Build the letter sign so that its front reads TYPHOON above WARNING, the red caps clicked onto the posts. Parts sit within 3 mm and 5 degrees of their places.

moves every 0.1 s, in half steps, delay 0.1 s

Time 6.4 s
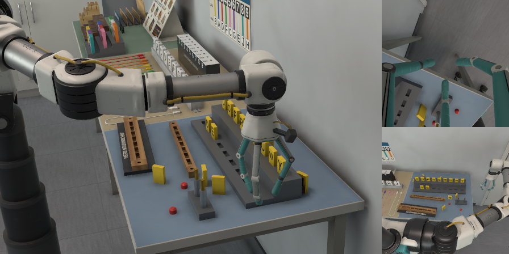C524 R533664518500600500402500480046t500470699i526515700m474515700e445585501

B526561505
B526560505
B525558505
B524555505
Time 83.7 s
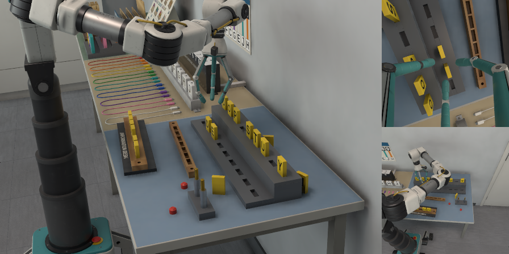C524 R512666666487598485425500566046t500470700i525515699m474515699e477597600

R554500490498596504500
R554500488500596504500
R556500486500596504500
R564502485502594504500
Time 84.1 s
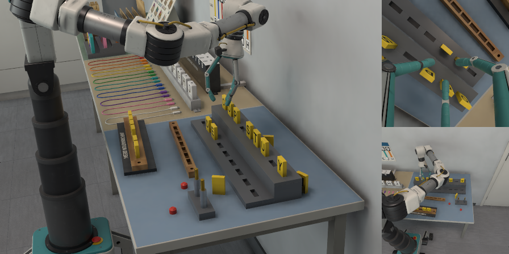C524 R520666665479597492464500593046t500470700i525515699m474515699e477597603

R570506484502588504500
R570512484502568504500
R564516487500546502500
R545516491500524500500
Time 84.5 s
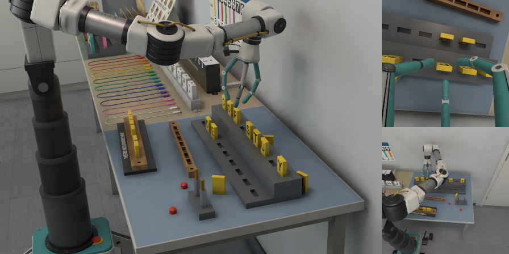C524 R531667663475597505513499599046t500470700i525515699m474515699e478597605

R527514495
R510508499
R502504500
hold
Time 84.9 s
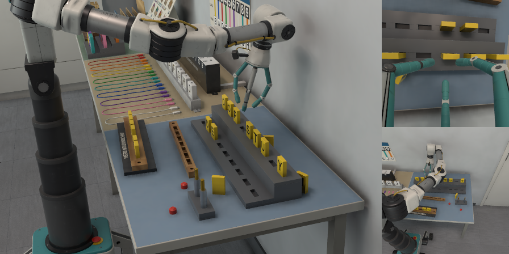C524 R537670662475596507524499597046t500470700i525515699m474515699e479597609

hold
hold
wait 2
R498494502e504502498
Re504506498
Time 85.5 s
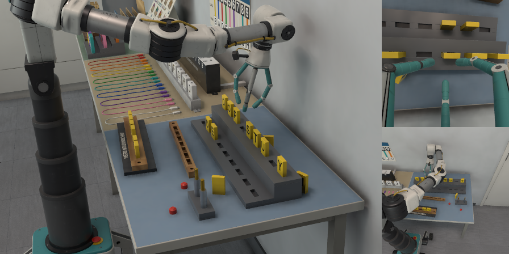C524 R538671662475597507523499597046t500470700i525515699m474515699e479597609

Re504514496
Re504518496
R496496502e505524495
Re507526495
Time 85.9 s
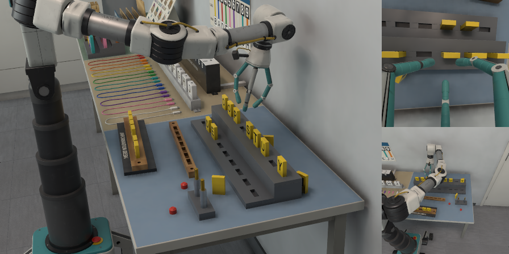C524 R538670662475597507524499597046t500470700i525515699m474515699e480599608

Re507530495
Re509532495
Re509534493
Re511534493
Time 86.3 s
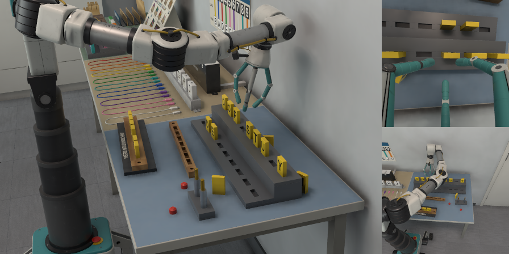C524 R538670662475597507523499597046t500470700i525515699m474515699e481605606

Re511536495
Re510534497
Re510532497
R496498502e508530497
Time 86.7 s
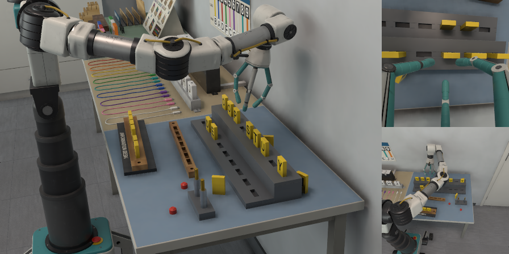C524 R538670662475597507523499597046t500470700i525515699m474515699e482609605

Re508526497
R496500500e508524499
Re508518501
hold
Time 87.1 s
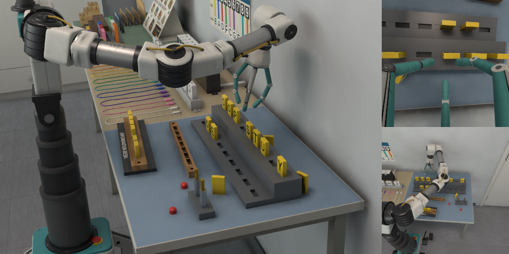C524 R537670662475597507524499597046t500470700i525515699m474515699e484614604

hold
hold
hold
hold
B500497500
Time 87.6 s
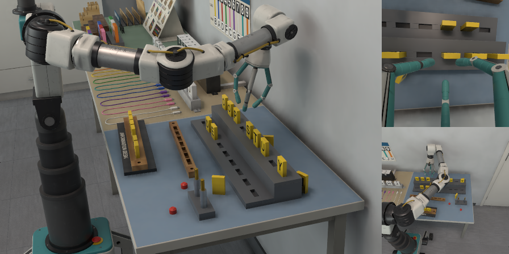C524 R538670662475597507523499597046t500470700i525515699m474515699e484615604

B501486501
B503471502
B504458503
B505451503
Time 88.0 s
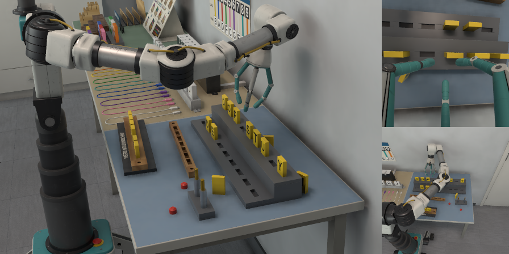C524 R539670659475597506523499597046t500470700i525515699m474515699e486615599

B505452503
B504461502
B502475501
hold
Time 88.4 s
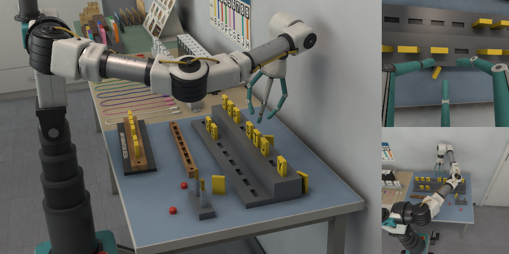C524 R547671637475596508523498597046t500470700i525515699m474515699e494615580

R491492523
hold
hold
hold
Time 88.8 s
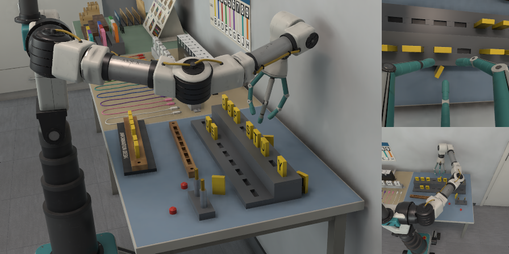C524 R547670639475597507522499598046t500470700i525515699m474515699e495615580

hold
hold
hold
hold
